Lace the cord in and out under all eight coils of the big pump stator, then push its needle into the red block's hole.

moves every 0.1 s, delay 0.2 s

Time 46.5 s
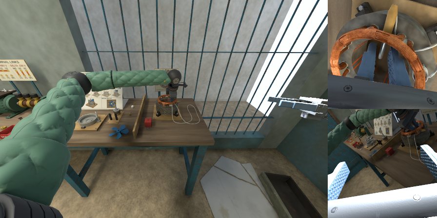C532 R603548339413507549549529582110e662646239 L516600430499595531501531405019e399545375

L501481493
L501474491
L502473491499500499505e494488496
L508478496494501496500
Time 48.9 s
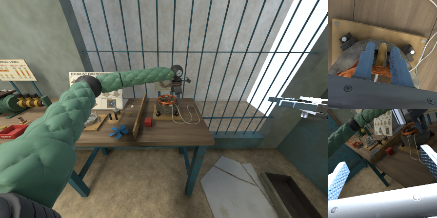C532 R603547339413507549549529582110e662646239 L529599430514599500500500400024e408551379

hold
hold
hold
hold
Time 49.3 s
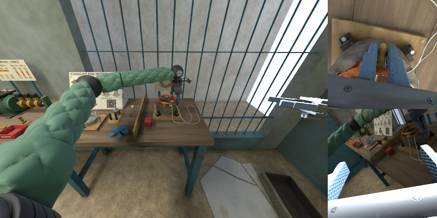C532 R603547339413507549549529582110e662646239 L529599430513599500500500400011e409551379

hold
L502499499
L505498499500499500500
L509497500501498500500e501497500
L515497501501497500500e508496502
L520498501500496500500e512499503
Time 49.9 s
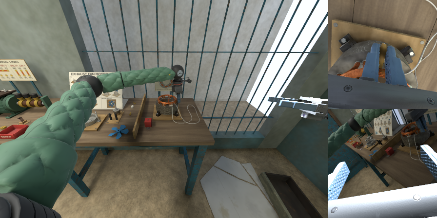C532 R603547339413507549549529582110e662646238 L531599430513599500501500400011e410550379

L523500503501494500500e516499504
L523500505501490500500
L516499509501487500500
L510499513502485500500
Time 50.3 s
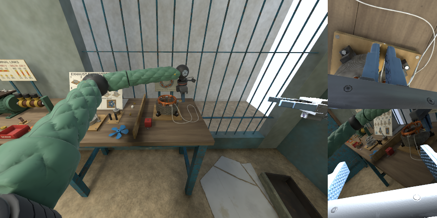C532 R603548339413507549549529582110e661646238 L541599432513599502514500401011e419549381

L504499517502484500500
L499499519501485500500
L498499513501491500500
hold
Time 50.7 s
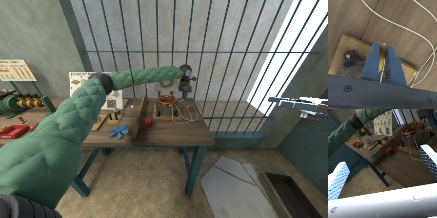C532 R603548339413507549549529582110e662646239 L542599439512599506533502406011e423548382

hold
hold
hold
L495499512500492500500
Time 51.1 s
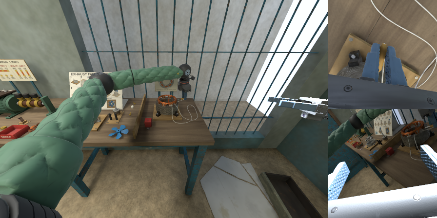C532 R603548339413507549549529582110e662646238 L542599440512599507536503407011e423548382

L489499524501484501500
L486499527501482501500
L485500524501482501500
L485499517502483501500
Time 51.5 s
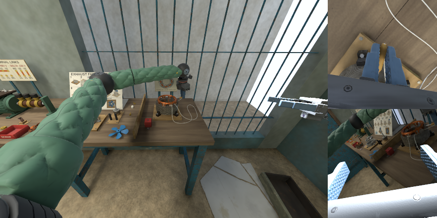C532 R603548339413507549549529582110e662646238 L538598448510599510552503415011e424547382

L486499509502486501500
L487499500501490500500
L487500493500493500500
L486500487500496501500
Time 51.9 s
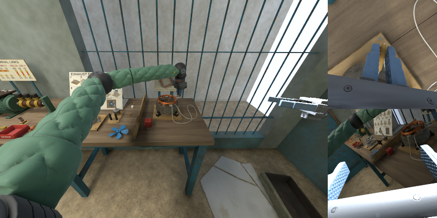C532 R603548339413507549549529582110e662646238 L531598453507599513569505428011e421547382

L486499484
L490499487500500500500
L494500492
L497502495
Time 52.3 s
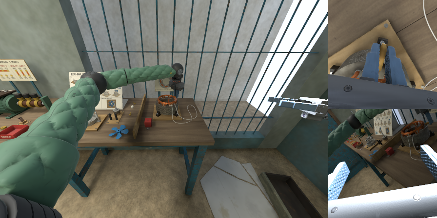C532 R603548339413507549549529582110e662646238 L525598448506599514572506431011e414546380

L498502496500500500513
L499501497
hold
hold
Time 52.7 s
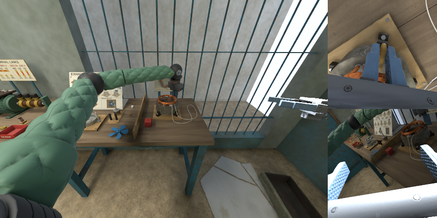C532 R603548339413507549549529582110e662646238 L524599447506599514572505431024e412547379

L501498498
L500491497e495493498
L500482497
L499475496
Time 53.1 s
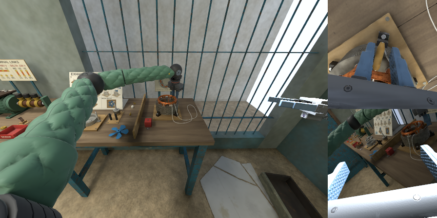C532 R603548339413507549549529582110e662646238 L524597446506599513572505431024e412545379

L498475494501500500495
L494480490503500499500
L489486486507501499500
L484494481509501498500
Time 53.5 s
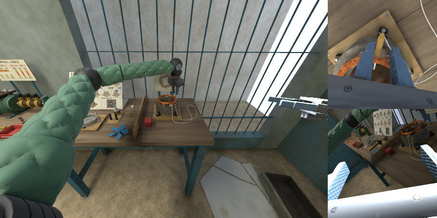C532 R603547339413507549549529582110e662646239 L522588444506599516572506431021e409541378

L483501478508501498500
L485505480508501498500
L488507483508501498500
L493505489505500499500
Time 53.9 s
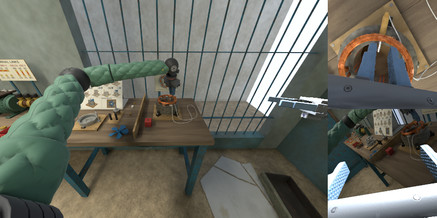C532 R603547339413507549549529582110e662646239 L515587436510595528571513431019e396541374

hold
hold
hold
hold
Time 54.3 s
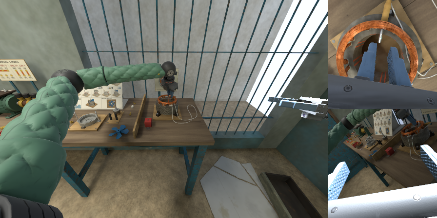C532 R603547339413507549549529582110e662646239 L513589433511594533571516431019e392542372

hold
L501511505500501500500
L502521511500502500500
L502523510
L502517506e499505500
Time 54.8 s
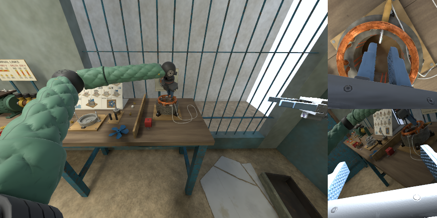C532 R603547339413507549549529582110e662646239 L513592435511594532570516431019e393545373

L502511503
L502505501
hold
hold
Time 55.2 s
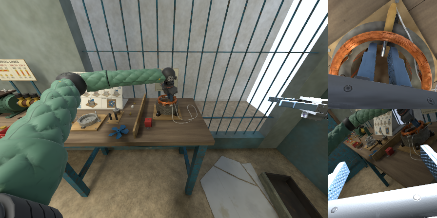C532 R603547339413507549549529582110e662646239 L514599438511594532570516430019e394546373

L500500500500500500481
hold
hold
L501500499
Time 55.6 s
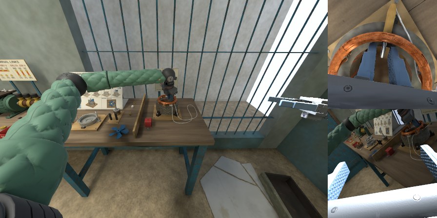C532 R603547339413507549549529582110e662646239 L514599439511594532570515430006e393546373

L501500498
L499498493
L495497487500499500500
L487497482
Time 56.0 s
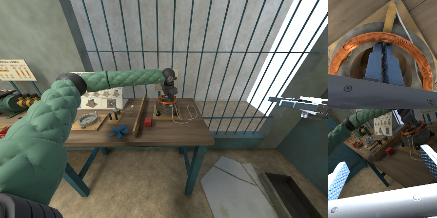C532 R603547339413507549549529582110e662646239 L513599437511594532570515430005e393546373

L482498479500499500500
L483499482500498500500
L489499486499497500500
L493500489498494499500
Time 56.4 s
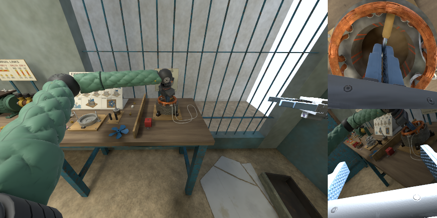C532 R603547339413507549549529582110e662646239 L507598430511594533571515432005e385546369

L495500491498491498500
L498500493497488497500
L500500495497485496500
L501500498498490498500e496499498
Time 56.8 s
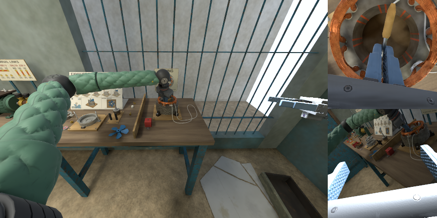C532 R603547339413507549549529582110e662646239 L505598426510595531580511441005e383547368

hold
hold
hold
L502500498499492497500
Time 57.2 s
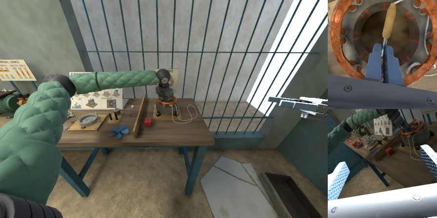C532 R603548339413507549549529582110e662646239 L505599426509595530585508448005e383546368

L504500497498484494500
L504500497498482494500
L504500498499481495500
L504499499499481494500
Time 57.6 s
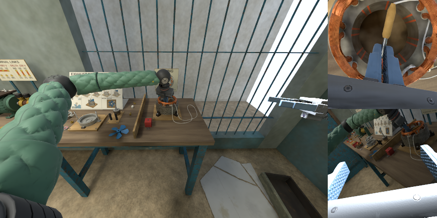C532 R603548339413507549549529582110e662646239 L506599425510595529594501465005e384548368

L505499500499482494500
L504500502499484495500e498500499
L503500504499486495500
L502499508500490497500
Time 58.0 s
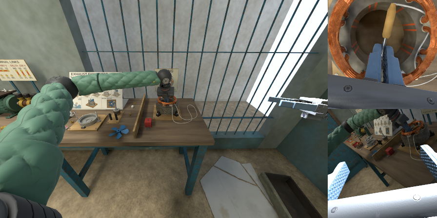C532 R603547339413507549549529582110e662646239 L507599426510595531599493492005e385548369

L501500511500495498500
L501500514500498499500
L500500518
L501500519
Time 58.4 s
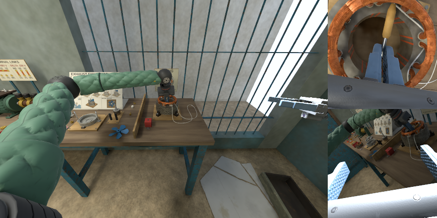C532 R603547339413507549549529582110e662646239 L507599432510595531599489502005e386549370

L500500519
L500500513
L501501506501500500514
hold
